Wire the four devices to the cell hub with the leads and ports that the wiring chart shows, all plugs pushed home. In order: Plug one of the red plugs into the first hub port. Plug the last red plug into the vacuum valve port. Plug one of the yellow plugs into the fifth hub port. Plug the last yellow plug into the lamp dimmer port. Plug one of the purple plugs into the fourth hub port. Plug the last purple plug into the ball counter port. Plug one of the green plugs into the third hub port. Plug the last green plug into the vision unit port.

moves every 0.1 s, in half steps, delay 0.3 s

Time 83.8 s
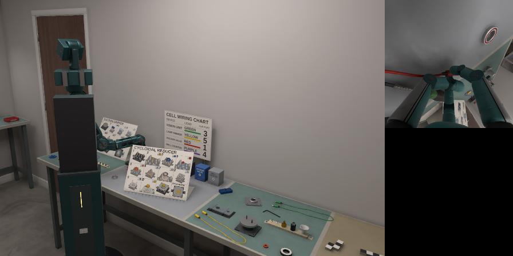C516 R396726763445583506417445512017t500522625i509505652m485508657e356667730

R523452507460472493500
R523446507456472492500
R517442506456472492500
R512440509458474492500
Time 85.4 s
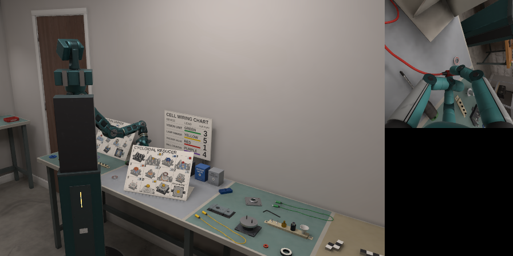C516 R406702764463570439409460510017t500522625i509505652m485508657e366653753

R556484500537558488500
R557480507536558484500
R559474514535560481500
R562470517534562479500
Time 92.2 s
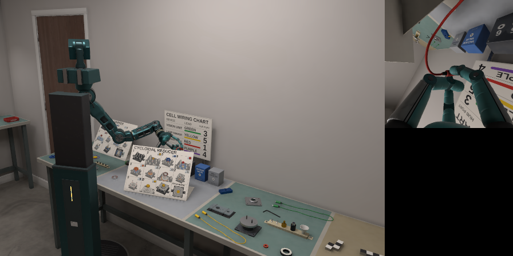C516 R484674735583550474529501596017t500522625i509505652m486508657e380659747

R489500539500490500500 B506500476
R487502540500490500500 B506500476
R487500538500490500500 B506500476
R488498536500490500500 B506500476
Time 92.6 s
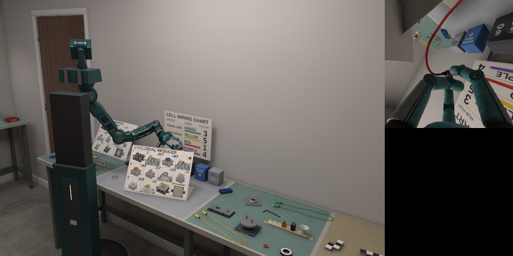C516 R484674736583550474529501596016t500522625i509505652m486508657e380661748

R488500536500490500500 B506500477
R488500536500490500500 B506500478
R490500537500490500500 B506500479
R490500537501490498500 B506500480
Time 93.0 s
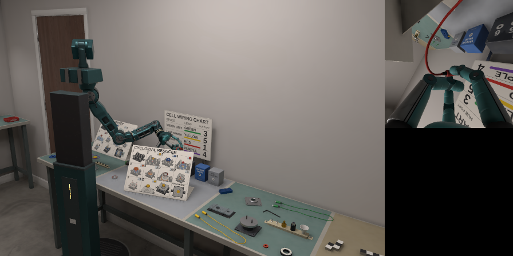C516 R484674736583550475528502596017t500522625i509505652m486508657e380662749

R489500534500492500500 B505500480
R490500532500492500500 B505500481
R490500531500492500500 B505500481
R491500529500492500500 B505500483
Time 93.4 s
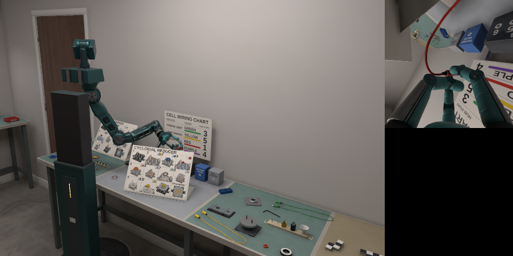C516 R484674737583550475528501596016t500522625i509505652m486508657e380664750

R491500529500492500500 B504500484
R491500529500492500500 B504500485
R492500527500494500500 B504500485
R493498523500494500500 B504500486
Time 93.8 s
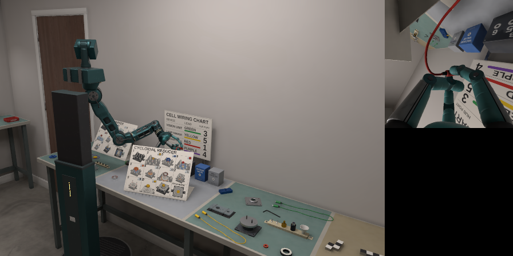C516 R484674738583549476527501596016t500522625i509505652m486508657e380665751

R493500523500494500500 B503500487
R494500521500494500500 B503500489
R494500521500496500500 B503500490
R495500519500496500500 B503500491
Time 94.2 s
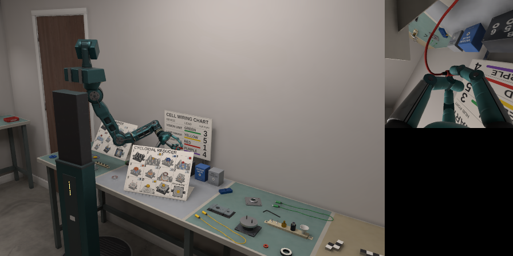C516 R484674738583550476527502596017t500522625i509505652m486508657e380665751

R495500518500496500500 B502500492
R496500516500496500500 B501500493
R495500513500496500500 B501500494
R496500511 B501500495
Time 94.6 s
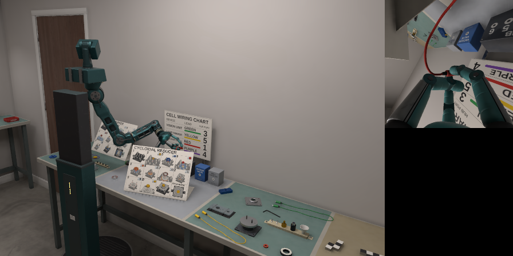C516 R484674740584550476526502596016t500522625i509505652m486508657e380666752

R498500510500498500500
R499500508500498500500 B501500498
R499500508
R500500506500498500500
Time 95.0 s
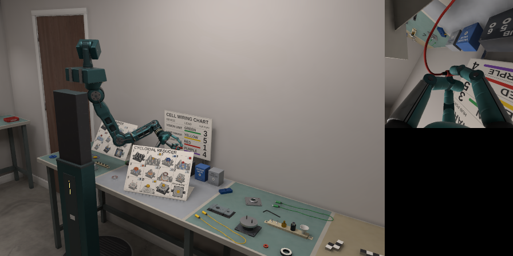C516 R483674740584550477526502597017t500522625i509505652m486508657e380666752

R500498506
hold
hold
R500500500
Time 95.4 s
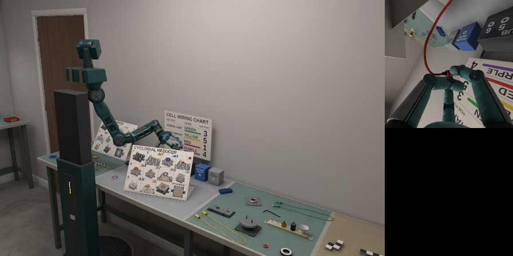C516 R483674742584550478525502597016t500522625i509505652m486508657e380666753

hold
hold
hold
hold
R500498500
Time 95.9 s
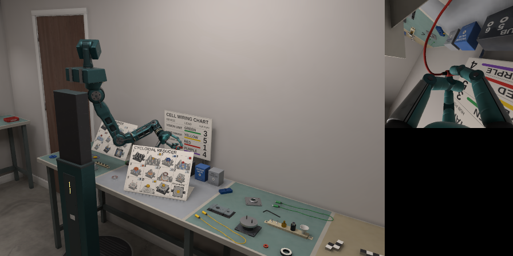C516 R483674742584550478525502597016t500522625i509505652m486508657e380666753

Re504510501
Re506516502
Re507520503
Re507522503
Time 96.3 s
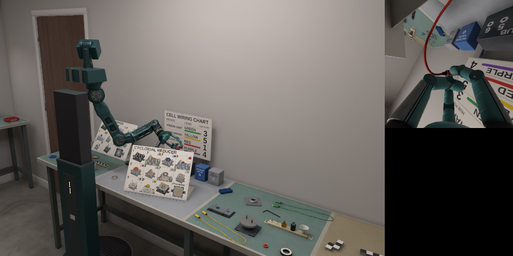C516 R483674742584550478525501597017t500522625i509505652m486508657e380667753

Re509526504
Re513528505
Re515530506
R500498500e515532506
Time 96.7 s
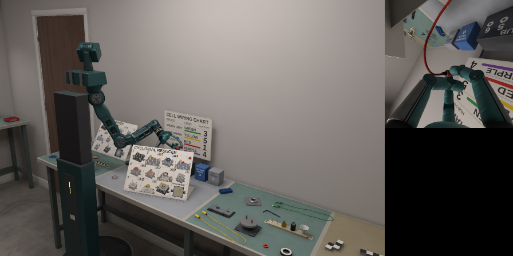C516 R483674742584550478525502597016t500522625i509505652m486508657e382672753

Re517532506
Re519532507
Re519532507
Re521530506
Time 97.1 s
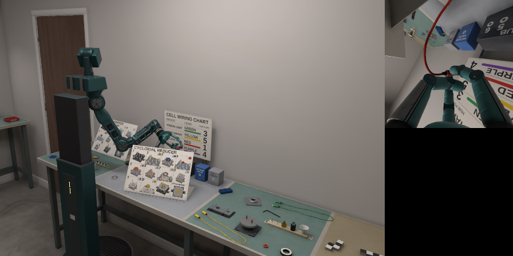C516 R483673742584550478525501597017t500522625i509505652m486508657e385678755

Re521530506
Re521530506
Re521528506
Re521526506
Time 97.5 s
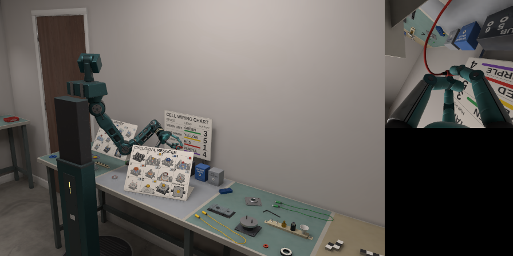C516 R483673742584550478525501597016t500522625i509505652m486508657e389685756

Re521526506
Re523526507
R500500500e519522507
Re515516506
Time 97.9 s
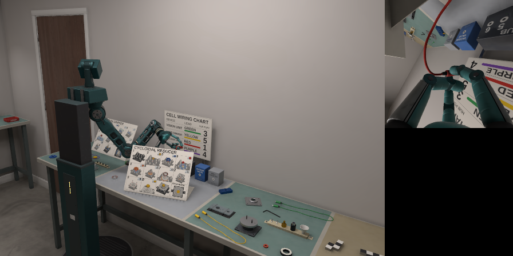C516 R483673742584550478525502597017t500522625i509505652m486508657e394690757

Re511514504
Re509512504
R500502500
hold
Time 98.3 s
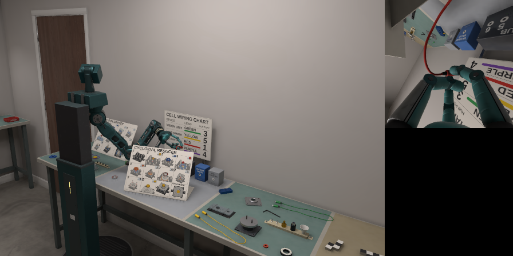C516 R483673742584550478525502597016t500522625i509505652m486508657e397694758

hold
hold
R514506497507498498500
R533514493514496497500
R544528485518494498500
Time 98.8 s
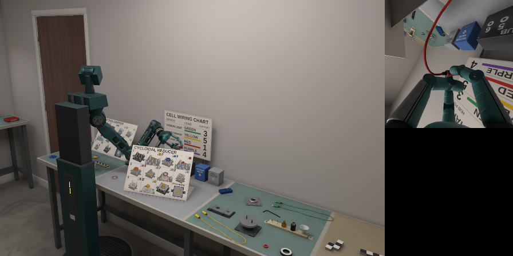C516 R483674742584550478525502597016t500522625i509505652m486508657e398695759

R551542479519494501500
R552560471520494503500
R548574465521494506500
R540588462522492509500
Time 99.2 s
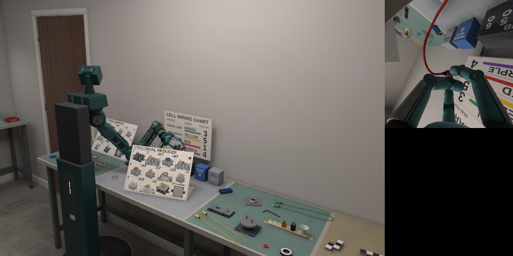C516 R490678740585551485522492597017t500522625i509505652m486508657e400694754

R534592466524492509500
R526590471524494509500
R521582480522494509500
R516566491519494505500
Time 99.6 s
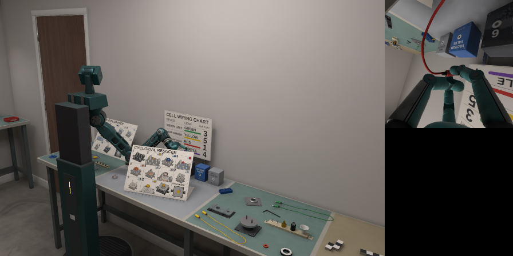C516 R500694733583556498518477596016t500522625i509505652m486508657e401694746

R511548498516496502500
R506526500511498500500
hold
hold
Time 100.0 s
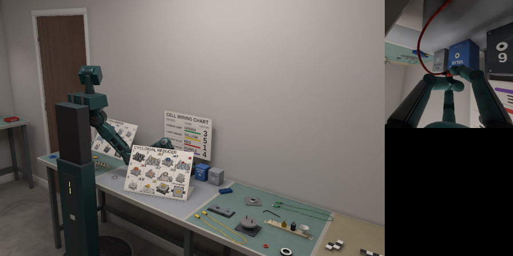C516 R505710730580559510515463592017t500522625i509505652m486508657e400695741

hold
R504504501
R508512501501502498500
R515524501503504497500
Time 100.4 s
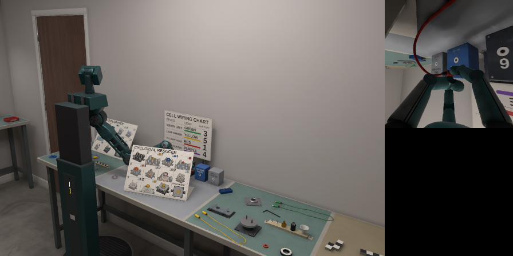C516 R505712730580558513515460591016t500522625i509505652m486508657e400695741

R519532501505506498500
R523534500505506498500
R523532500504504495500
R519526501503504497500
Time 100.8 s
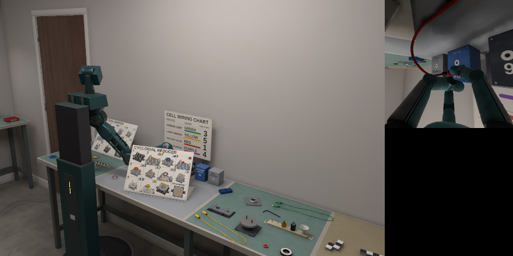C516 R508717730581557512517458589017t500522625i509505652m486508657e401694741

R513518501
R508508501
R506502502
hold
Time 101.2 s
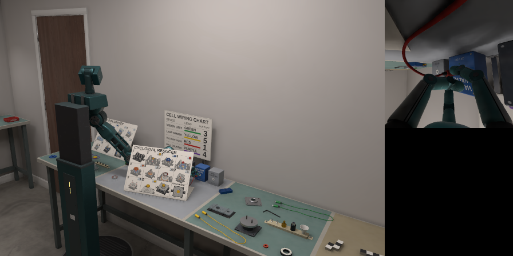C516 R512722731583555511518456588017t500522625i509505652m485508657e403693741

hold
hold
hold
hold
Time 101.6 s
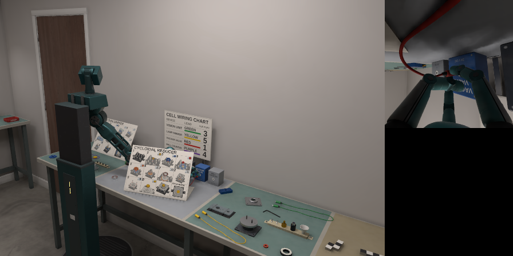C516 R513722731583555511518456588016t500522625i509505652m485508657e404692741

hold
hold
hold
hold
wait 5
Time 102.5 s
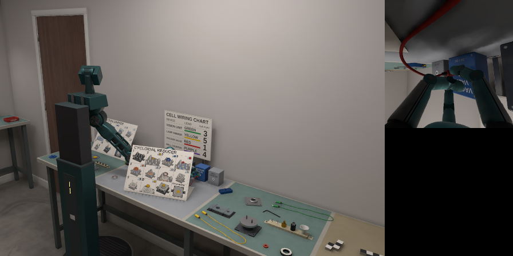C516 R513722731583555511518456588017t500522625i509505652m485508657e404692741

hold
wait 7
R501500503501500498500
R504500506503500499500
R505500508
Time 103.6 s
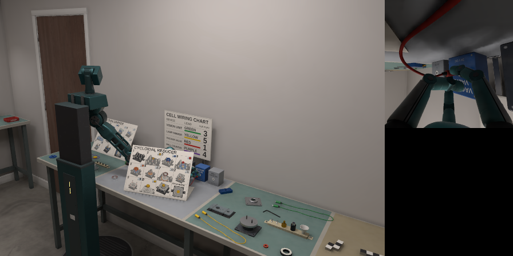C516 R513722731583555511518456588017t500522625i509505652m485508657e404692741

R506500511
R506500511
R505500510
R503500510
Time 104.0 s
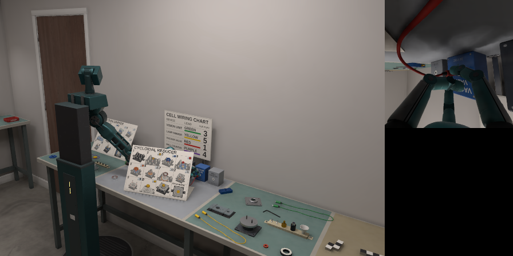C516 R514722732583555511518455587016t500522625i509505652m485508657e404692742

hold
hold
hold
Ri509505500m495503500
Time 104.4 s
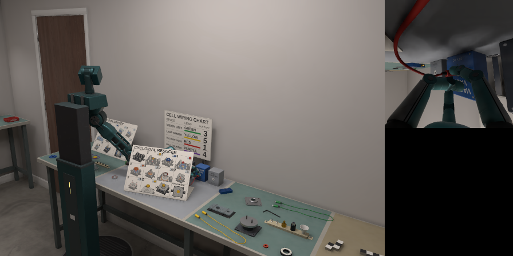C516 R515722733583555511519455587016t500522625i509505652m485508657e405691742

Ri509505499m492505500
Ri509505499m490506500
Ri509505500
Ri503502501m498501498
Ri500500501m501499497
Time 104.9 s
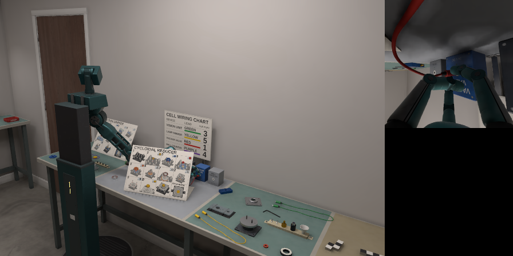C516 R515722734583555512518455587024t500522625i515508651m481511657e405691742

Ri498499501m502499497
hold
Rm500500499
hold
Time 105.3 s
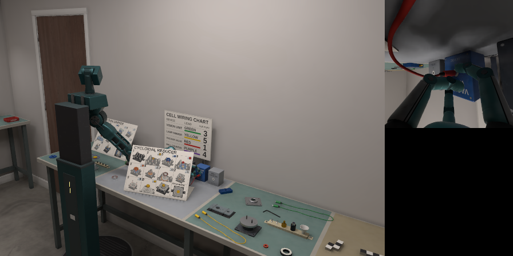C516 R515722734583555512518455587029t500522625i519511652m478513654e405691742

R500500500
hold
hold
R500500496498498499500
R498500489497496501500
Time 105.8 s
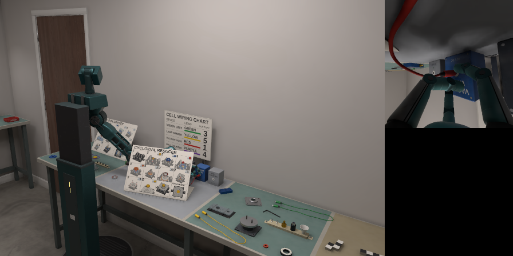C516 R515722734583555511518455587028t500522625i518510652m478513653e405691742

R495500479494494504500
R495500474492494505500
R496500477494494504500
R498500484495496502500
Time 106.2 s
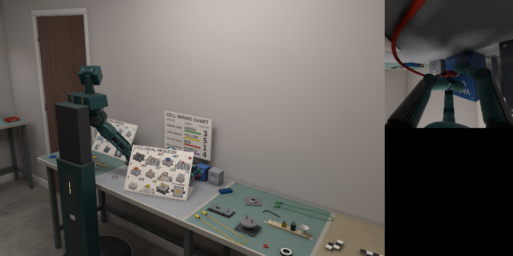C516 R515723731582556512516457589028t500522625i518510652m478513653e405691741

R498500493
R499500497
hold
hold
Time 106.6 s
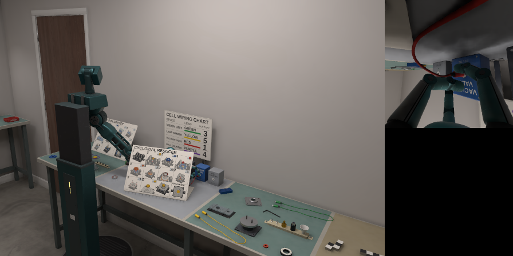C516 R514723728580558513514461591028t500522625i518510652m478513653e405691740

Ri491495500m508495499
Rm510494501
Rm510494500
Rm508495500
Rm505497499
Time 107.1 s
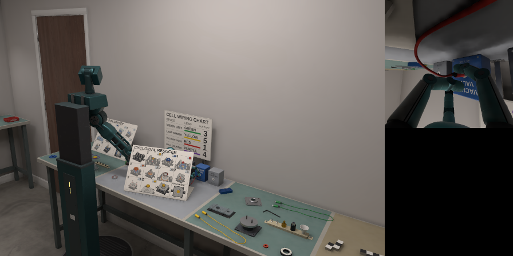C516 R514723728580558512515461591021t500522625i513507653m483510653e405691740

Rm504497499
Ri498499500m506497497
Rm508496496
Ri497498500m509495495
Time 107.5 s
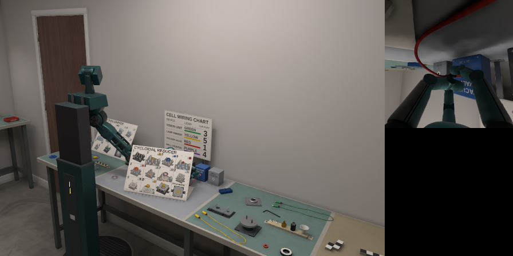C516 R514723728580558512515461591014t500522625i510506653m489506654e405691740

Ri496498499m509495494
Ri495497498m509495494
Ri494497496m509495493
hold
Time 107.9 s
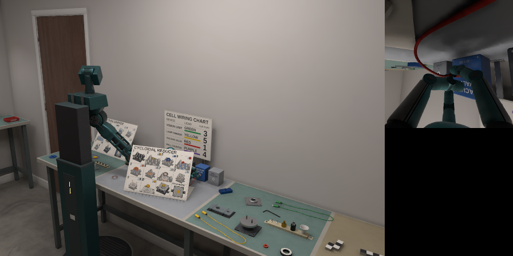C516 R514723728580558512515461591013t500522625i510506654m491505653e405691740

R502500505
R506498513
R504498517
R505496519i499500501m499500503
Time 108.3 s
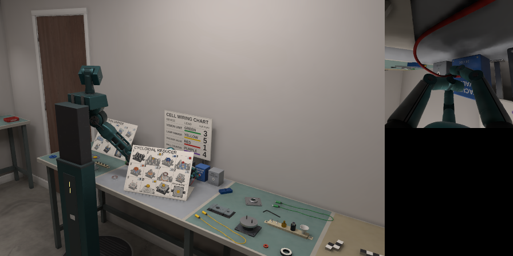C516 R514723728580558512515461591012t500522625i509505652m491505651e405691740

R507498522m500500503
R508498523m501499503
R507496522
R505494526
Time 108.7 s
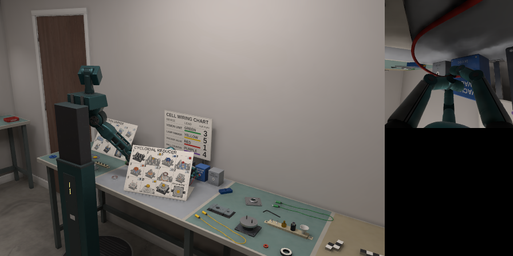C516 R514723729580559512515461591012t500522625i508505653m490506653e405691741

R505494526i500500499m502499498
R505492526
hold
hold
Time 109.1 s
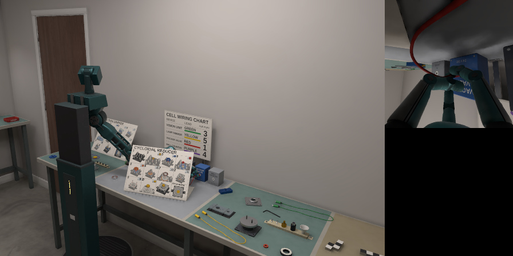C516 R514722730580559511516461591012t500522625i509505653m491505654e405691741

R508496523
R511498521
R514500520
R514502518
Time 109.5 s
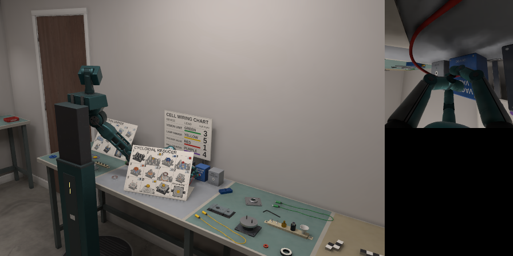C516 R514722730580559511516461591012t500522625i509505652m491505653e405691742

hold
hold
R507500516
R505500510
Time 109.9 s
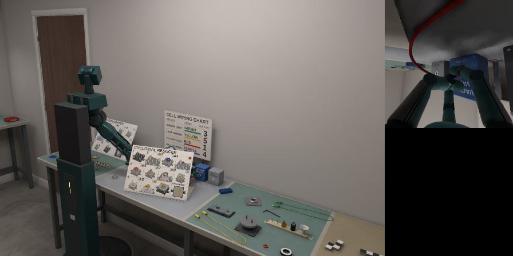C516 R514723730580559511516461591012t500522625i509505652m492505653e406690741

R501500503
R498500499
R498500499m500500499
R498500499i498499500
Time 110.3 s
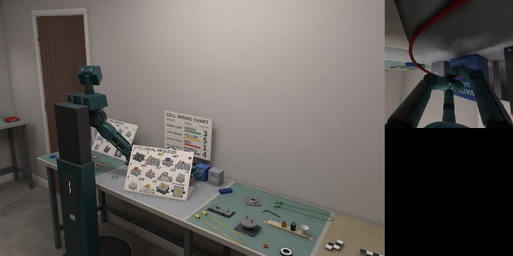C516 R514723730580559512515461591012t500522625i510506652m491505653e405691741

R498500499i497498500m501500498
Ri496497500m502499498
Ri495497499m503498498
Ri495497497m505497498
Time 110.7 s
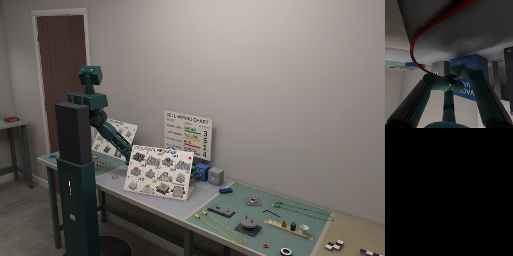C516 R514723729580558512514461591013t500522625i510506653m490506653e405691741

Ri509505500m491505499
hold
R499498502i509505499
Ri510506500m491505501
Ri505503500m496502501
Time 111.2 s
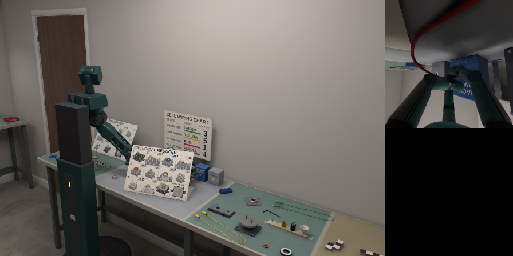C516 R514723729580558512515461591016t500522625i511506653m488507652e405691740

Ri503502500m498501501
hold
hold
hold
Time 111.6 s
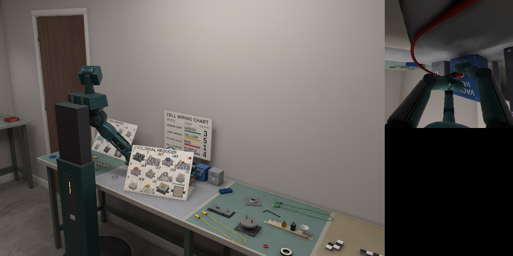C516 R514723729580558512515461591030t500522625i521512653m479512652e405691740

hold
hold
R494500498m501500500
R490498498502498501500
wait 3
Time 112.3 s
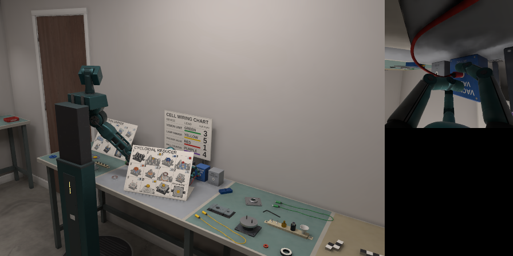C516 R513723729580558513514461591030t500522625i520512653m479512652e404692740

hold
Ri492495500m509495500
Ri491495501m509495501
Ri490494500m510495500
Rm507496500
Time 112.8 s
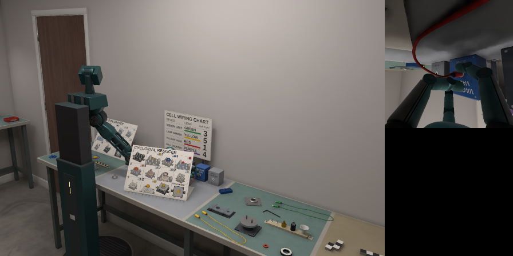C516 R513723729580558514514460591025t500522625i518510653m483510653e404692740

Rm506497499
Rm508495498
Ri498499499m509495496
Ri497498499m510494495
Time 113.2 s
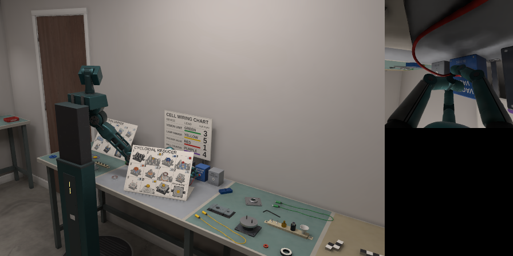C516 R513722729580558514514460591014t500522625i510506653m489506654e404692740

Ri496497498m509495494
Ri494497498
Ri493496497m506496494
Ri492495496
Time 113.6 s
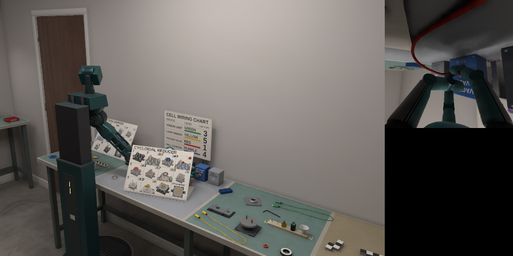C516 R513722729580558514514460591013t500522625i510506653m491505653e404692740

Ri491495495m505497495
R501500503
R506500507
R507498509
R508498512
R511498515i501500501m501499503
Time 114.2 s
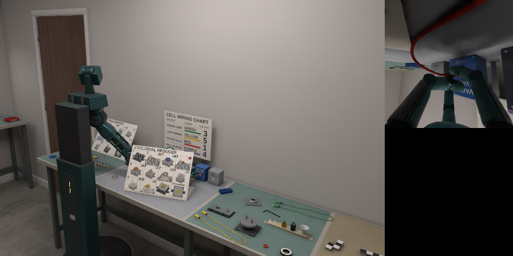C516 R513723730580559513514460591012t500522625i509505652m491505651e404692740

R512498518m504498502
R512496518i502501501m506496501
Rm504498501
R509498521i497498498m502499500
